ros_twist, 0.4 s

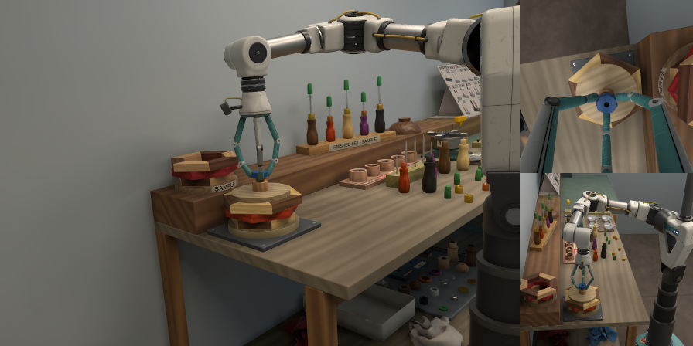R 556 -62 151, 0 0 -100, 48 -88 0, 33, tips 0 -23 199, 20 13 199, -19 12 199. Base. Camera 78 956 403, 41 -88 -22, -91 -41 -7

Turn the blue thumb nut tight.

twist: {linear: {x: 0.000, y: 0.001, z: 0.000}, angular: {x: 0.00, y: 0.01, z: -2.08}}
gripper: {position: 0.018}
thumb: {thumb_x: 0.000, thumb_y: 0.000, thumb_z: 0.000}
index: {index_x: 0.000, index_y: 0.000, index_z: 0.000}
middle: {middle_x: 0.000, middle_y: 0.000, middle_z: 0.000}
cmd_vel: {linear: {x: 0.000, y: 0.000}, angular: {z: 0.000}}
